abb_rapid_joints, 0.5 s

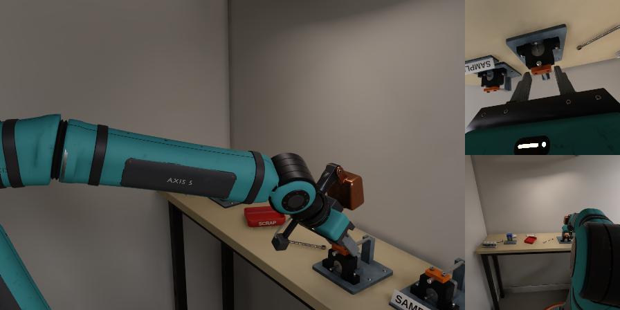R joints 66 -23 128 21 36 -31, 305 -434 79, 45 -50 -74, 74 67 0, 46. Camera -504 -324 526, 94 13 -31, 13 -99 -1
MoveAbsJ [66.0,-22.8,128.0,20.7,35.9,-30.9], vmax, fine, tool0;
g_MoveTo 46.4;

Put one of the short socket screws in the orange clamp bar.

MoveAbsJ [59.6,-24.6,125.4,12.6,41.5,-20.0], vmax, fine, tool0;
